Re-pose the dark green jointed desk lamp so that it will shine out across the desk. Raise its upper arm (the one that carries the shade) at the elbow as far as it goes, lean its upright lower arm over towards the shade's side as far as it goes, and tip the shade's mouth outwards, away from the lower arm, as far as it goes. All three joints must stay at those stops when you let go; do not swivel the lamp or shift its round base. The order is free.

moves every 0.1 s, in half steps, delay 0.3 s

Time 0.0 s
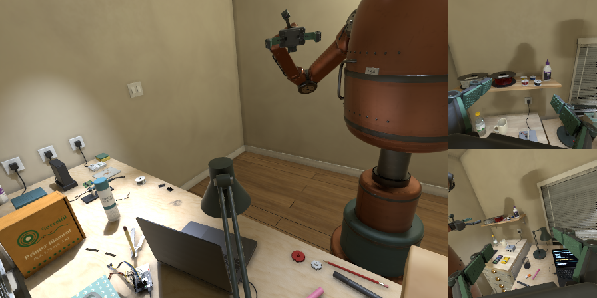C524 R554507455477507403403502524138e603563571 L630498288432507427431529567138e631418334

hold
R489504485502500499500
R472514464508500499500
R449522437512500497500
R434530417516500497500
R425534406518502497500
R423536402520502496500
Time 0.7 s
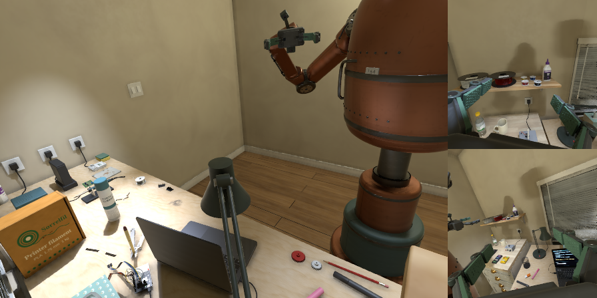C524 R551509452477509403403502524138e601562571 L630498288432507427431529567138e631418334

R423538402520502496500
R425538402520502496500
R425540402520502496500
R425540402520502496500e418470411
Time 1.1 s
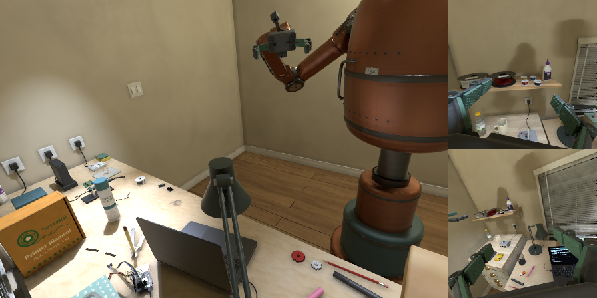C524 R540514438477518404403502524138e583557563 L630498288432507427431529567138e631418334

R425540402520502496500
R427540401520504496500
R429542400520504496500
R431544399520504496500
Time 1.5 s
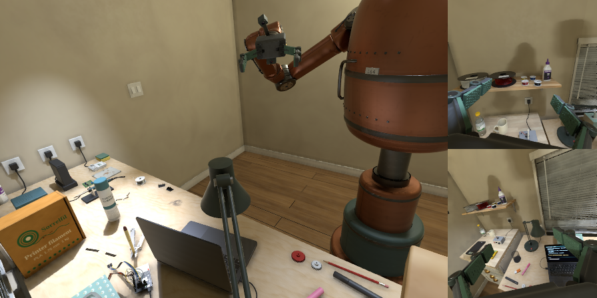C524 R526521419477531407403502524138e568551549 L630498288432507427431529567138e631418334

R431546399520502496500
R432546398519502498500
R434550398519502498500
R439552398519502498500
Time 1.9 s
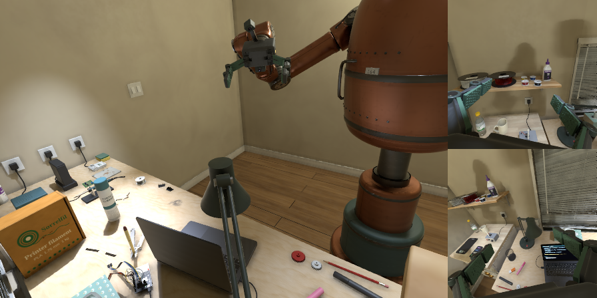C524 R514529402478542412403502525138e557545532 L630498288432507427431529567138e631418334

R448552405518502497500
R458548418516502497500
R471538438512504497500
R484526463
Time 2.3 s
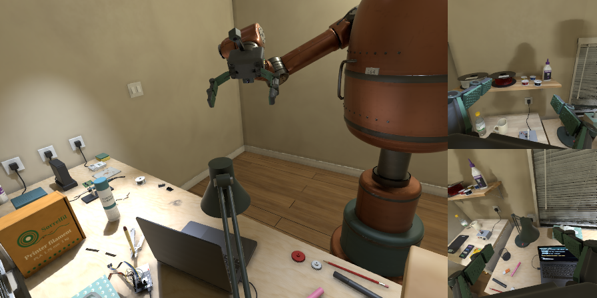C524 R503537384478552417403500525138e550538514 L630498288432507427431529567138e631418334

R493512483
hold
hold
hold
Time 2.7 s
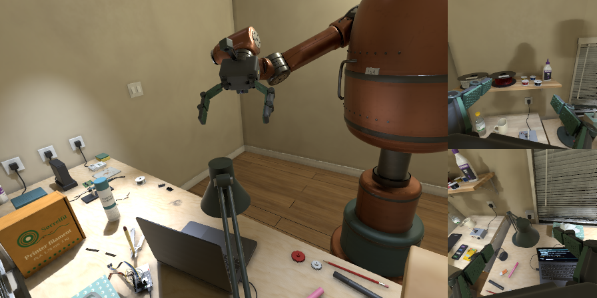C524 R499543374479557421403500526138e548533501 L630498287432507427431529567138e631418334

R500504496500500500460
R491524478496500502460
R480548454493500503460
R474566429488500503460
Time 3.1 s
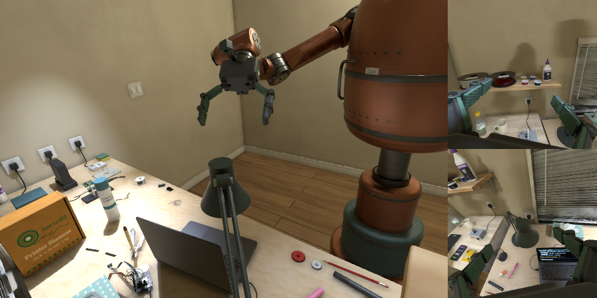C524 R498544373478557421404500527138e548534500 L630498288432507427431529567138e631418334

R470568415488502503460e530532418
R473560416491502504460
R477548427494502502461
R483534446
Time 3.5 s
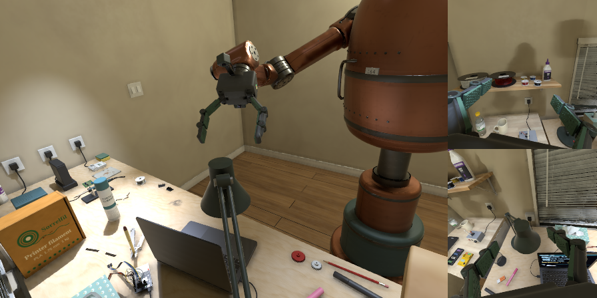C524 R496550367478555419404500527118e550536495 L630498288432507427431529567138e631418334

R488522462499502503460
R492512477501502502460
R495506489501502502460
R498502496500502500460
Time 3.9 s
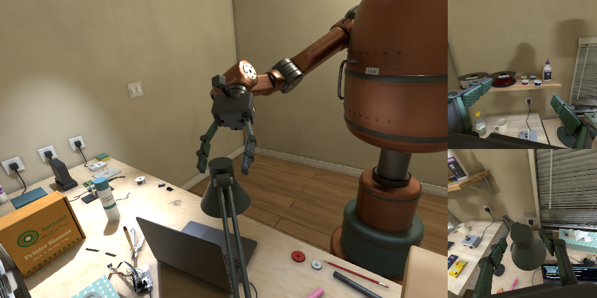C524 R492560353477551417404501527077e554538481 L630498287432507427431529567138e631418334

R500500500500500500460
R500500500500500500490
R500500500500500500490
R500500500500500500490
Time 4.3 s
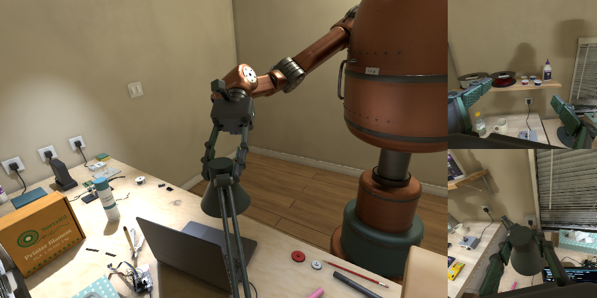C524 R491561351477551417404500527050e555537477 L630498288432507427431529567138e631418334

hold
hold
hold
hold
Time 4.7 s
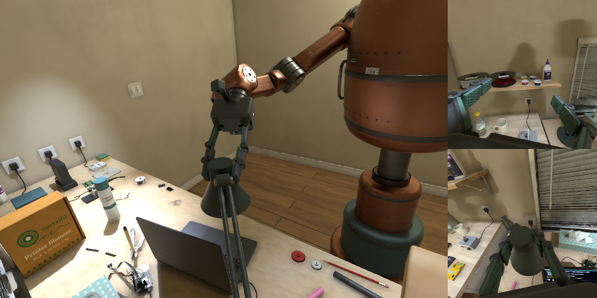C524 R491561351477551417404500527050e555537477 L630498288432507427431529567138e631418334

R498508516
R497520534503500501500
R493540566504500500500
R490554589507500501500
R489568601510500502500
R490574602511502504500
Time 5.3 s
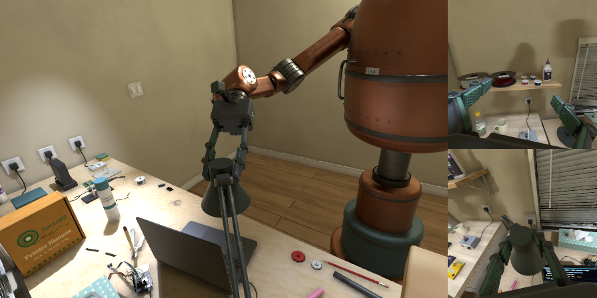C524 R491563353477551417404501527050e555538479 L630498287432507427431529567138e631418334

R490580598511502504500
R490584593511502504500e518546566
R490590589511502504500
R491594585511502504500
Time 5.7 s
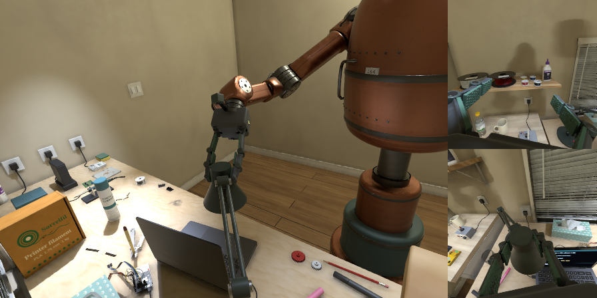C524 R489574369477554419404500527049e555546491 L630498288432507427431529567138e631418334

R490596578511502504500
R492598573511502504500
R492592562
R494584553509502505500
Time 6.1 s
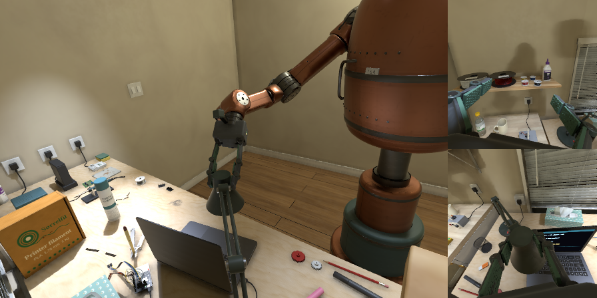C524 R488587382477558422404498527049e558553501 L630498288432507427431529567138e631418334

R496560537
R497538523506502504500
R497510512508502503500
R497490508513502505500
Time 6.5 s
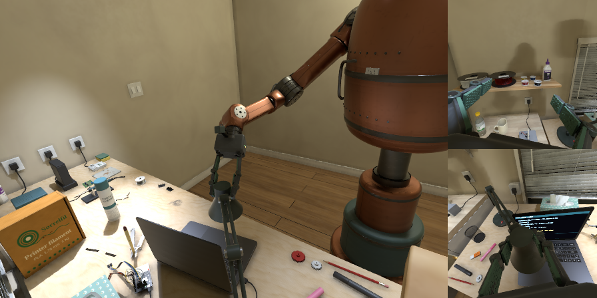C524 R487604394477561424404497526049e562559506 L630498288432507427431529567138e631418334

R499458507525500507500
R497428508535500507500e444422507
R495404509544500507500e432396494
R497396503549500507500e432384473
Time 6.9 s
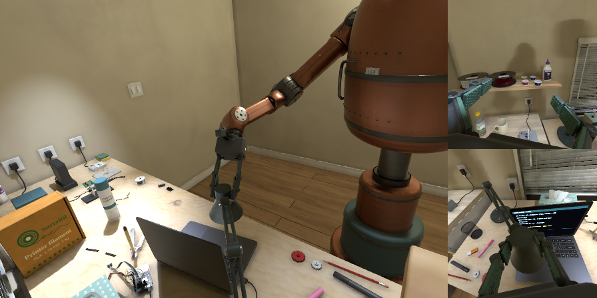C524 R487606395477563426404496527049e563559507 L630498287432507427431529567138e631418334

R498394496549500507500e438380453
R498396490549500507500
R499396483550498509500
R501396476548498510500
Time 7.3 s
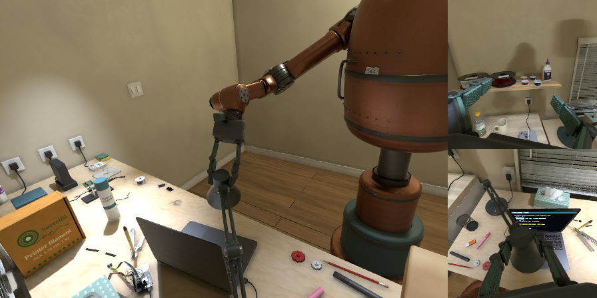C524 R487594395475577441404488525050e553545506 L630498288432507427431529567138e632418334

R504400470548498510500
R504404463548498510500
R505410461543498510500
R504420459541498510500
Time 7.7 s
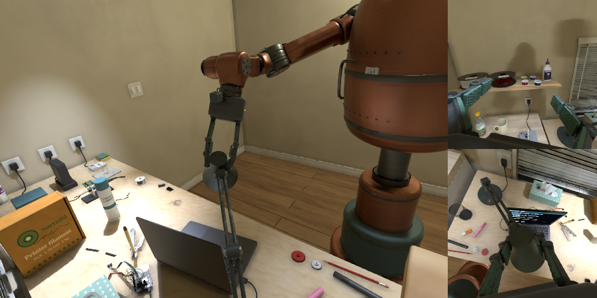C524 R486578392474590465404480520050e546525492 L630498287432507427431529567138e632418333

R504434463533498510500
R504448470526498510500
R503466481517498508500 L502498504
R502478490
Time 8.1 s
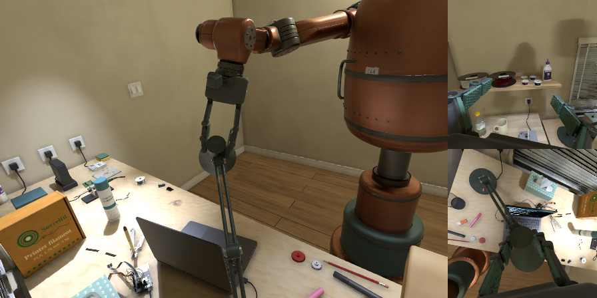C524 R487562385472596492405473513050e549504469 L630498287432507427431529567138e632418333

R499488498503496507500
hold
hold
hold
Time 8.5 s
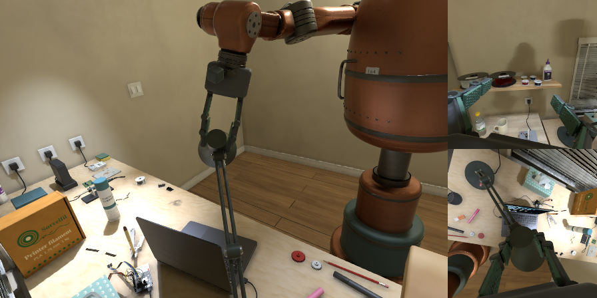C524 R488557382471596500405471511050e557495454 L630498287432507427431529567138e631418334

R503494503500500500500
hold
hold
hold
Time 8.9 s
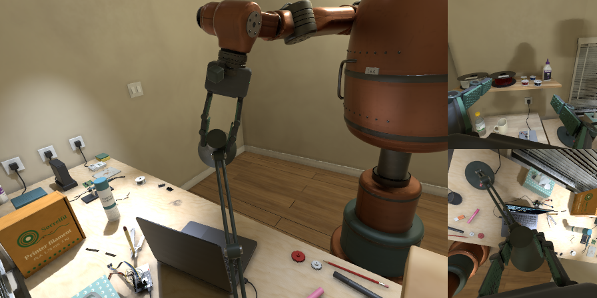C524 R488557382471596500405471511050e557495454 L630498287432507427431529567138e631418334

R501498502500500500535
hold
hold
hold
R500502500
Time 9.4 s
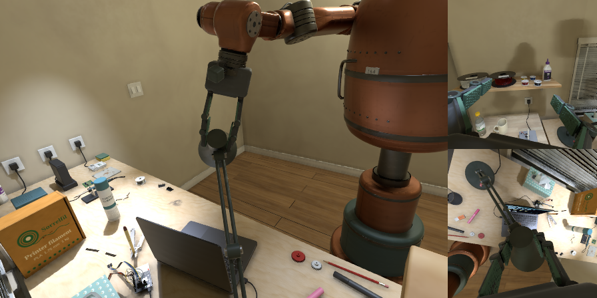C524 R488557382471596500405471511051e557495454 L630498287432507427431529567138e631418334

hold
hold
hold
R503492501501498502500
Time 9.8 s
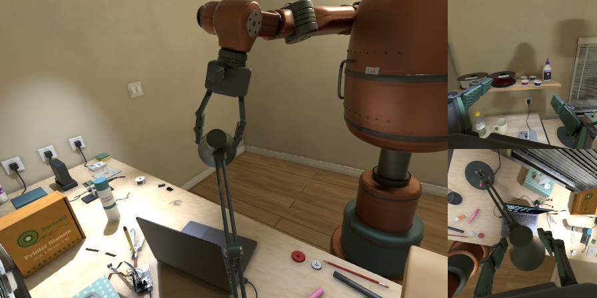C524 R488556382471596500405471511078e557495453 L630498288432507427431529567138e631418334

R506474499502496506500
R513448501501496506500
R522424501495498504500
R534406507487500501500
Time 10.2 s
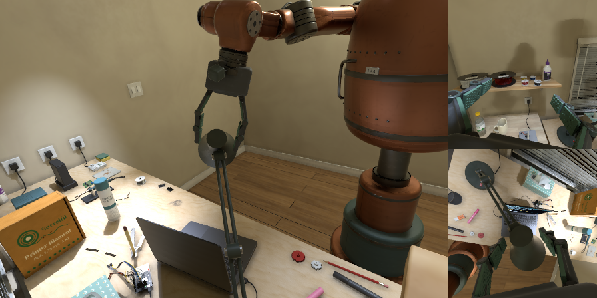C524 R488556382471596500405471511085e557495453 L630498288432507427431529567138e631418334

R546396517478500499500
R558396529470500496500
R571408548465500493500
R572428556467500495500e458530631
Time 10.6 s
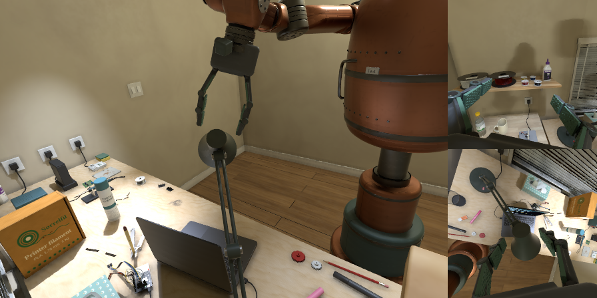C524 R492546382468595497406468510085e553492460 L630498287432507427431529567138e632418333

R552458545479500496500
hold
hold
hold
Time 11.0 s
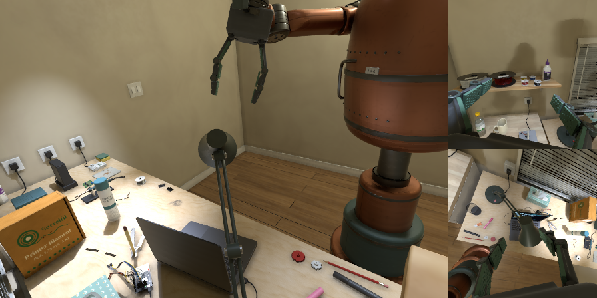C524 R504528390469592478405472516085e544493482 L630498288432507427432529567138e632418333

hold
R501498502
hold
R501498502
